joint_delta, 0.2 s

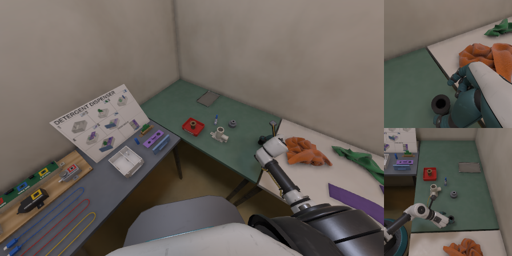R joints -10 37 94 -13 -57 127, 433 -540 94, 65 -2 -76, -4 -100 0, 41, tips 15 9 124, 15 85 125, 6 43 74, -10 41 66, -21 39 60. Torso joints 421. Base. Camera 68 -19 719, 63 -11 -77, -17 -98 0

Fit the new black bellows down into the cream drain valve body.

R517487475493513490494t501506500i501494500m500500499r500500500l500500499 B500500500
